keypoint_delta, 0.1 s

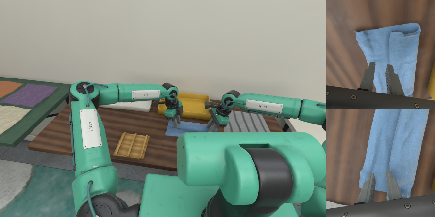R 273 639 645, -28 96 2, -20 -8 98, 22. L 101 637 673, 28 96 -7, 48 -7 87, 22. Base. Camera 698, 2 62 78, 100 -4 0

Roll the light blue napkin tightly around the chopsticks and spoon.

R493507494492499507505500508 L503508492499499510511499504 B500500500
